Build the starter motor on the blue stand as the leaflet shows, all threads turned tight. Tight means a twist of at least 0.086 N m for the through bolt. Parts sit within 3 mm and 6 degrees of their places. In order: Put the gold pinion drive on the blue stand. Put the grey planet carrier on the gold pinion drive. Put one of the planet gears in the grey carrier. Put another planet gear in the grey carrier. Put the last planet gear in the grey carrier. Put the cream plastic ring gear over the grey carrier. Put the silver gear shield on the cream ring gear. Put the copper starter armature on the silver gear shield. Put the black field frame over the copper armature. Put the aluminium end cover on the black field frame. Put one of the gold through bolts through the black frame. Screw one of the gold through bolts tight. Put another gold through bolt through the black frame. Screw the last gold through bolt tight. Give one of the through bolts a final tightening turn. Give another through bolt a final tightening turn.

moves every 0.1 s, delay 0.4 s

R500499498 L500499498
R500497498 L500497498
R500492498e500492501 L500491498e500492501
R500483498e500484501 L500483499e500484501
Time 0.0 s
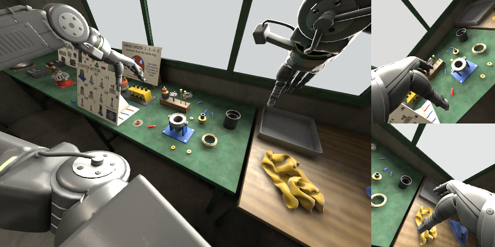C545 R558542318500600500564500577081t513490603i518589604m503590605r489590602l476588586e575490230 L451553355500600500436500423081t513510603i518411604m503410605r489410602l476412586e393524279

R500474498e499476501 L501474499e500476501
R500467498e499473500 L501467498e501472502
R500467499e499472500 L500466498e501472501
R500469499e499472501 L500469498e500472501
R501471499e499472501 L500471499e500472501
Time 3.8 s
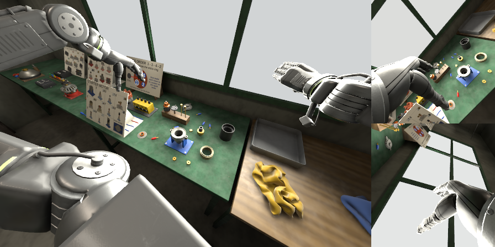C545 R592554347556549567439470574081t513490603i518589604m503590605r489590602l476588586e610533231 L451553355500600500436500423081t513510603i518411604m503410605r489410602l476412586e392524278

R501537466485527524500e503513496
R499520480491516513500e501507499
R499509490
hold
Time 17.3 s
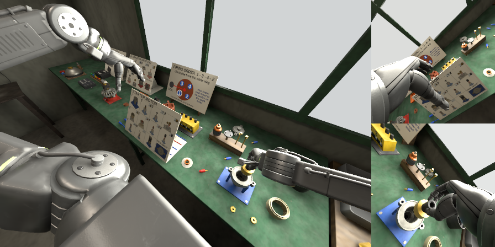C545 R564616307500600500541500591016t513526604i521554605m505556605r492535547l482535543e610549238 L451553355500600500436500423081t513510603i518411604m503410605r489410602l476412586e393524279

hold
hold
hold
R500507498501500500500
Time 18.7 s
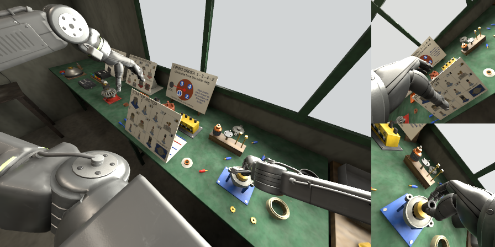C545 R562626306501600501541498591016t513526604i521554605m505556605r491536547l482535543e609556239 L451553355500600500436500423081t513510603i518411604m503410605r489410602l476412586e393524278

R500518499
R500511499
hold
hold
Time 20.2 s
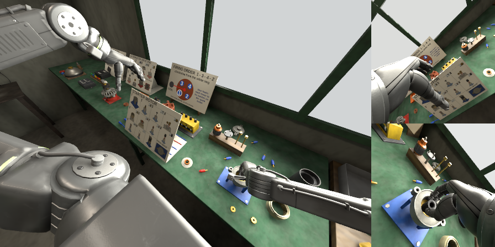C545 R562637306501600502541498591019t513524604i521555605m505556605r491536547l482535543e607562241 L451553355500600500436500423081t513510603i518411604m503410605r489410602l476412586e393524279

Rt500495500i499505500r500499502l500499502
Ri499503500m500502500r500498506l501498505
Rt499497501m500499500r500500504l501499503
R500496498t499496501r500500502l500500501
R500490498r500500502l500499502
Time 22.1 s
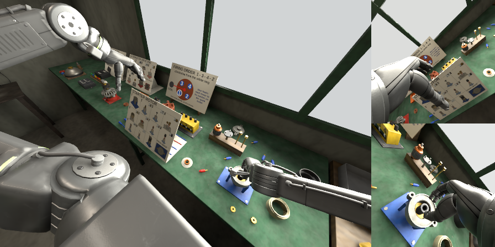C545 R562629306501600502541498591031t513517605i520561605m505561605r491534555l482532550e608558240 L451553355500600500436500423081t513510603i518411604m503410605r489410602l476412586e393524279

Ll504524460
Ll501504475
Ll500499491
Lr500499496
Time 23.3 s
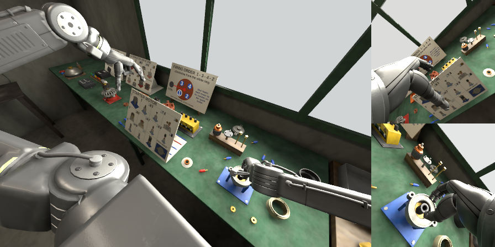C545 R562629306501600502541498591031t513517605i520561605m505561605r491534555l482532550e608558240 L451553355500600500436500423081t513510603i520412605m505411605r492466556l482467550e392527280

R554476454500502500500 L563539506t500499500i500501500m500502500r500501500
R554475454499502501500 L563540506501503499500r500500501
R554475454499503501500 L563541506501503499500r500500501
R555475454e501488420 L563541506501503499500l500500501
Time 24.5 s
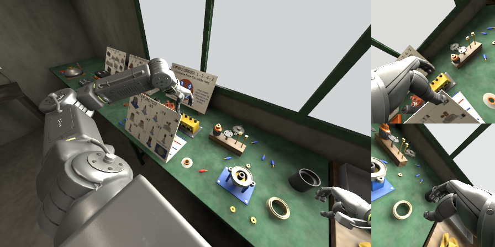C545 R606609270501600501546499589031t513517605i520561605m505561605r491534555l482532550e617546178 L501586361500600499431499428065t513500604i520422605m505422605r492466556l482467550e414561325

R535484470 L563541507501503500500e559528511
R521490481 L563541508501503500500e560526507
L563541508
L562540508502503499500
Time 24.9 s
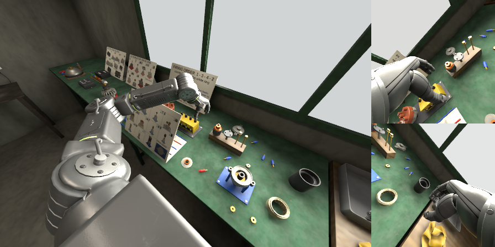C545 R624601256500600500549499587031t513517605i520561605m505561605r491534555l482532550e609551160 L522599364500600499428499430065t513500604i520422605m505422605r492466556l482467550e432571335

R500498499 L560539507
L550533505502502499500
L539526504
L523516502501501499500
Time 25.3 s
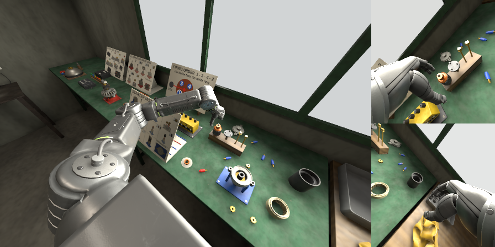C545 R633597248499600500550500587031t513517605i520561605m505561605r491534555l482532550e606554154 L542612366499600499426499432065t513500604i520422605m505422605r492466556l482467550e451579338

hold
hold
L499500501
hold
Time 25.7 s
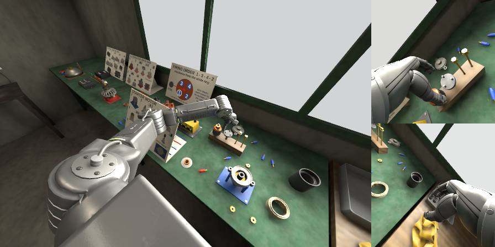C545 R633597248499600500550500587031t513517605i520561605m505561605r491534555l482532550e605554154 L560624368500600499425499434065t513500604i520422605m505422605r492466556l482467550e468585336

hold
hold
hold
hold
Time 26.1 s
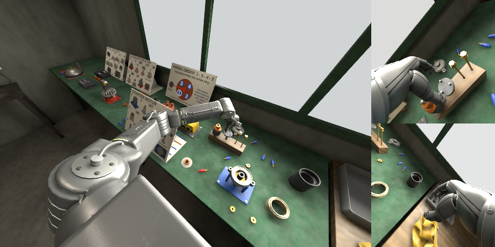C545 R633597248500600500550500587031t513517605i520561605m505561605r491534555l482532550e605554154 L563626369500600500424500435065t513500604i520422605m505422605r492466556l482467550e471585335

hold
R498499500 L498499499
R498499501 L497499499
hold
hold
R498499500
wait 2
L499507500
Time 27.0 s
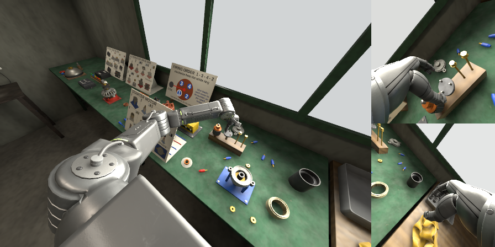C545 R633597248499600500550500587031t513517605i520561605m505561605r491534555l482532550e606554154 L563626369500600500424500435065t513500604i520422605m505422605r492466556l482467550e471585335

L500516500
L500526500
L500531500
L499529500
L499524499
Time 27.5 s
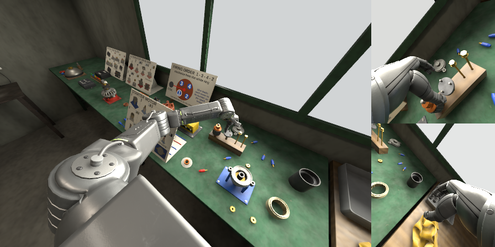C545 R633597248499600500550500587031t513517605i520561605m505561605r491534555l482532550e606554154 L563627369500600500424500435065t513500604i520422605m505422605r492466556l482467550e471586335

L499515499
hold
hold
L499500500
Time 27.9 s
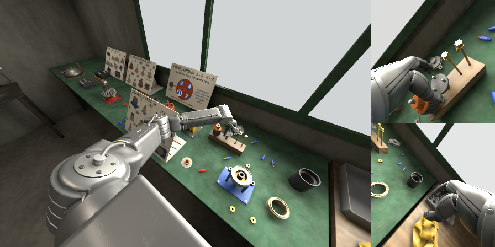C545 R633597248499600500550500587031t513517605i520561605m505561605r491534555l482532550e606554154 L563636369500600500424500435065t513500604i520422605m505422605r492466556l482467550e472589333

hold
hold
Lt500497500i500503500m500503500
Lt500491500i500508500m500508500
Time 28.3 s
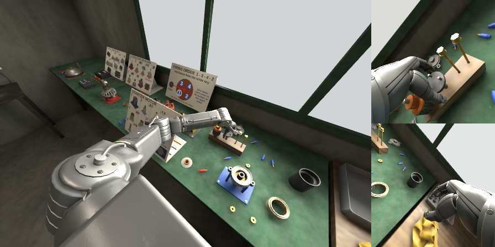C545 R633597248499600500550500587031t513517605i520561605m505561605r491534555l482532550e606554154 L563639369500600500424500435065t513500604i520422605m505422605r492466556l482467550e472591333

Lt500487500i500512500m500512500
Lt500488500i500512500m500512500
Lt500496500i500502500m500502500r500500499l500500499
Lt500488499i500504500m500503499r500500498l500500498
Lt501478496i499508499m500507498r500500497
Lt502476495i499511498m500510497l501500498
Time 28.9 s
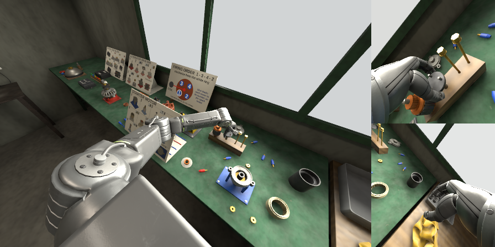C545 R633597248499600500550500587031t513517605i520561605m505561605r491534555l482532550e606554154 L563639369500600500424500435048t513491604i520431605m505431605r492466556l482467550e472591333

L499497500t502476495i499514498m500513497r500500497l501500498
L499488500i499515498m500514497
L499477500t502476495r500500498l500500498
L499466499i498513498r500500498l500500498
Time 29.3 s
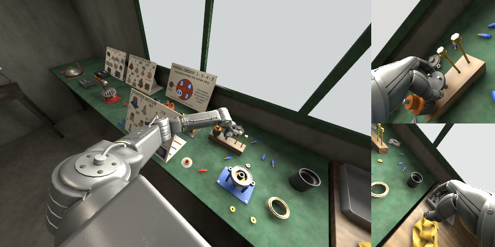C545 R633597248499600500550500587031t513517605i520561605m505561605r491534555l482532550e606554154 L563639369500600500424500435045t513489604i520431606m505431605r492466554l482467549e472591333

L498459497e499483509
L499454488m500512497r500500498l500499498
L499453477
L499455462
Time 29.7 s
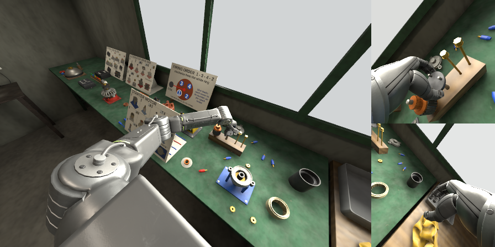C545 R633597248499600500550501587031t513517605i520561605m505561605r491534555l482532550e606554154 L563635369500600500424500435044t513489605i521432605m505432605r492467551l482467546e472590333

L498457451r500499498l500499499e496480509
L498461444e497470512
L497465440e500462513
L498472437e507461511
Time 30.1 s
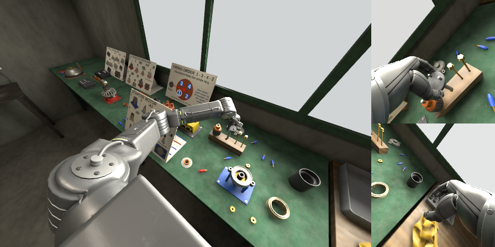C545 R633597248499600500550501587031t513517605i520561605m505561605r491534555l482532550e606554154 L563621365501600500424501435044t513489605i520432605m505432605r492467549l482466544e471585335

L497478434r499499499l500500499e511460509
L498487432e518462506
L497495431e523463503
L498503432e529464500
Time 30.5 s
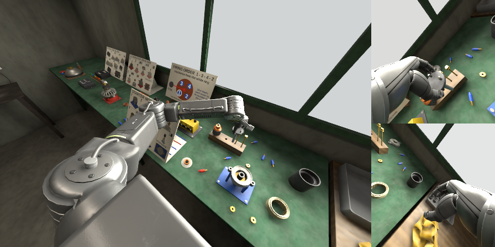C545 R633597248499600500550500587031t513517605i520561605m505561605r491534555l482532550e606554154 L563609347501600501424501434044t513489605i520432605m505432605r492466548l482465543e469577339

L497508435e533464497
L497509445e532468495
L497507458e528474494
L497504474e518482495
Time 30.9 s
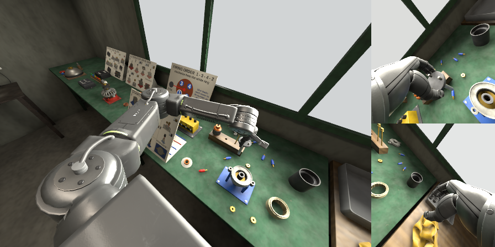C545 R633597248499600500550501587031t513517605i520561605m505561605r491534555l482532550e606554154 L563605326501600501424501434044t513489605i520432605m505432605r491465547l482465543e473565341

Le510484497
L498500495
Le503488499
hold
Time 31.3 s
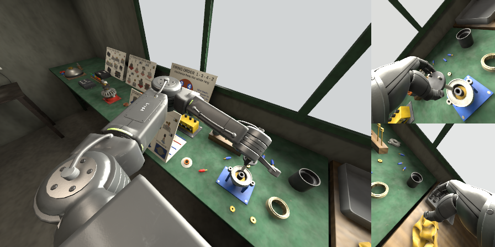C545 R633597248499600500550500587031t513517605i520561605m505561605r491534555l482532550e605554154 L562608309501600501424501434044t513489605i520432605m505432605r491465547l482465543e483555340

hold
Le501495499
hold
Le503493498
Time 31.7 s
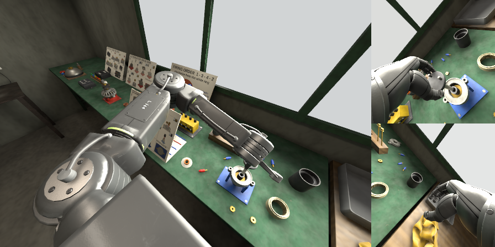C545 R633597248499600500550500587031t513517605i520561605m505561605r491534555l482532550e606554154 L562609307500600500424500435044t513489605i520432605m505432605r491465547l482465543e486551339

hold
hold
hold
hold
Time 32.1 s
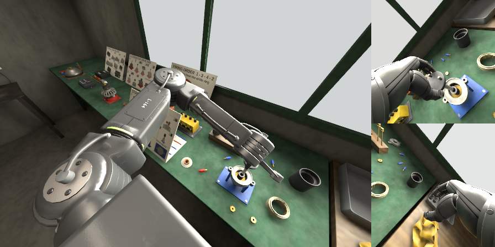C545 R633597248499600500550501587031t513517605i520561605m505561605r491534555l482532550e606554154 L562608307500600500424500435044t513489605i520432605m505432605r491465547l482465543e486549339

L498502499501499500500e503498499
L498506499502498500500e507497497
L497509499e507496497
L498512500e508496496
L498516500e507495497
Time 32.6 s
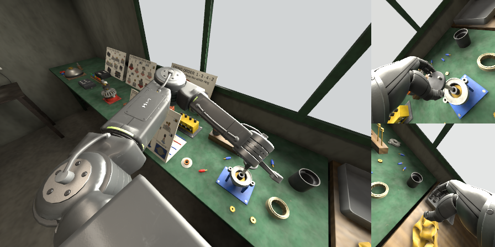C545 R633597248499600500550500587031t513517605i520561605m505561605r491534555l482532550e606554154 L562609307500600500424500435044t513489605i520432605m505432605r491465547l482465543e487548339

L498522500e512495494
L498530500e515496493
L499537500e515505494
L499541501e514513495
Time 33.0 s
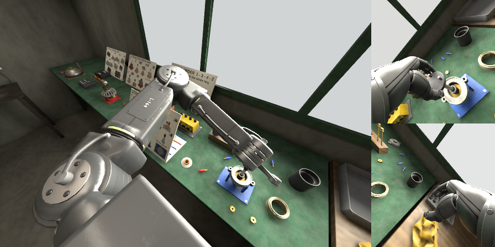C545 R633597248499600500550500587031t513517605i520561605m505561605r491534555l482532550e605554154 L562612307500600502426501433044t513489605i520432605m505432605r491465547l482465543e488546338

L498541500
L498534500
L498526499
L498514500
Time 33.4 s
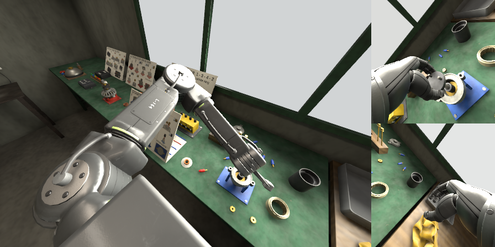C545 R633597248499600500550500587031t513517605i520561605m505561605r491534555l482532550e606554154 L562622307500600502426501433044t513489605i520432605m505432605r491465547l482465543e492545337

L498507500
hold
hold
hold
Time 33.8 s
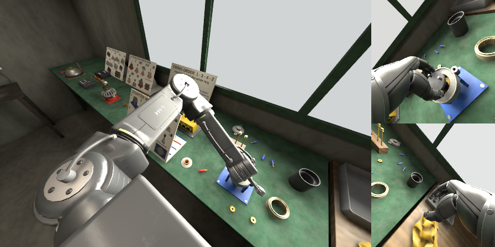C545 R633597248499600500550500587031t513517605i520561605m505561605r491534555l482532550e606554154 L562634307500600502426501433044t513489605i520432605m505432605r491465547l482465543e495552336

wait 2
Lt501487498i499507499m500506499
Lt501500500i500500501m500501500
Lt500501500i500499500m500499500
Lt500501500i500499500m500498500
Lt500501500i500498500m500498500
Lt500502500i500497500m500497500
Lt499507500i500493500m500494500r500501502l500501503
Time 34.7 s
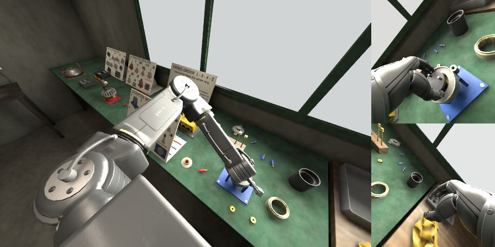C545 R633597248499600500550500587031t513517605i520561605m505561605r491534555l482532550e606554154 L562635307500600502426501433047t513490605i520431606m505432605r491465547l482465543e495554336

Lt499506500i500496500m500495500r500501505
Lt499503500i500498500m500498500r500501504l501501505
Li500501500
L499495499r500499503l500500503
L499486499
L499476500r500499503e497482501
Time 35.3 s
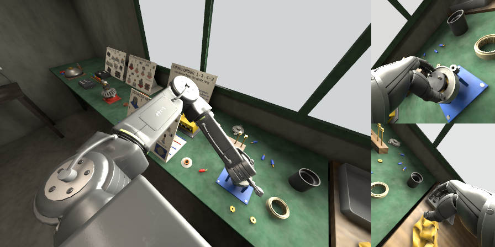C545 R633597248499600500550500587031t513517605i520561605m505561605r491534555l482532550e606554154 L562635307500600502426501433056t513495605i520425606m505426605r491466548l481466544e495554336

L499467500r500500502e497476500
L499469500l501500501
L499479500
Lr500501501
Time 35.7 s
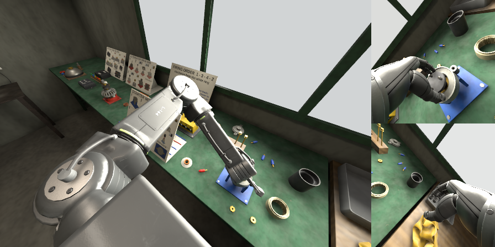C545 R633597248499600500550500587031t513517605i520561605m505561605r491534555l482532550e606554154 L562633307500600502426501433058t512496605i520425605m505426605r491466553l482466548e495553336

Ll500501501
hold
hold
L501499489500501500500t500495500i500505500m500506500
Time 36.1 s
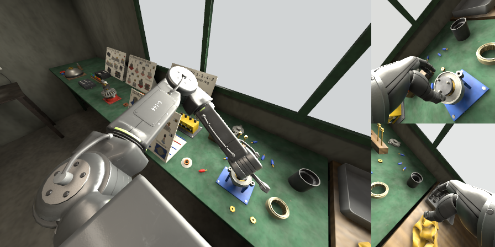C545 R633597248499600500550500587031t513517605i520561605m505561605r491534555l482532550e606554154 L562625307500600502426502433058t512496605i520425605m505426605r491466555l482466549e494547336

L504500477500502500500t500490500i500511500m500511500e517501492
L508505462500504500500t500489500i500511500m500511500e532496483
L510511452500506500500t500491500i500505500m500505500e540500477
L511520448500507500500t500497500i500504500m500503500e543511473
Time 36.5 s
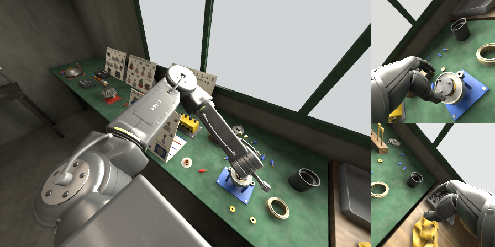C545 R633597248499600500550500587031t513517605i520561605m505561605r491534555l482532550e606554154 L562624307500600502426501433058t512496605i520425605m505426605r491466556l482467550e493546336

L511528448499507500500t500501500i500502500e540523473
Re501499501 L509537453499507500500t501493499i499506499m500506499r500500499l501500499e535532474
L508543457499507500500t500499500i500501500m500501500l501500500e528542476
L507547462499507499500t500499500e521547478
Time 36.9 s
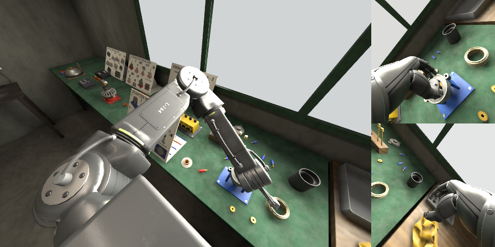C545 R633597248499600500550501587031t513517605i520561605m505561605r491534555l482532550e606554154 L565626295500600502423501437036t513485605i520436606m505436605r491466556l482467550e502546332

L507547466499507499500e510557482
L505541472499506499500i500499500e502555486
L503532479e496549490
L501520487e495532494
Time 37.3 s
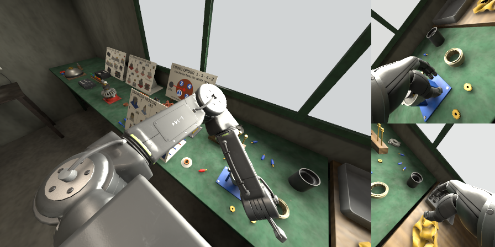C545 R632597248499600500550500587031t513517605i520561605m505561605r491534555l482532550e606554155 L568638280500600501418500443030t513482604i520440605m505440605r491466555l482467550e513554323

hold
hold
hold
hold
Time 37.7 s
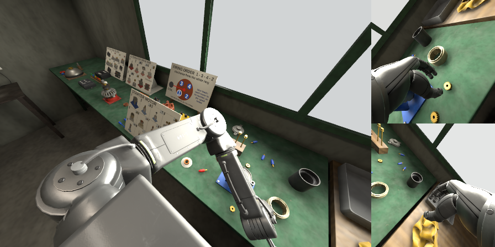C545 R632597248499600500550500587031t513517605i520561605m505561605r491534555l482532550e605554155 L570650271500600501415500448033t513483605i520438605m505438605r491466555l482467550e516571318

L499500500500501500500
hold
hold
hold
L498509500e495513499
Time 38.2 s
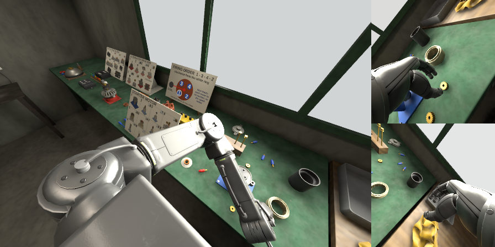C545 R632597248499600500550500587031t513517605i520561605m505561605r491534555l482532550e606554155 L570652270500600500414500448033t513483605i520438605m505438605r491466555l482467550e515576317

L498519500e491524497
L498526500
L498526500
L498518500
hold
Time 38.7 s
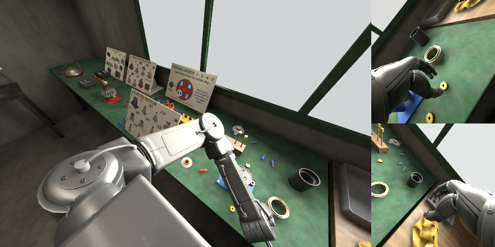C545 R632597248499600500550500587031t513517605i520561605m505561605r491534555l482532550e606554155 L570653270500600500414500449033t513483605i520438605m505438605r491466555l482467550e515576317

hold
hold
L499500500
hold
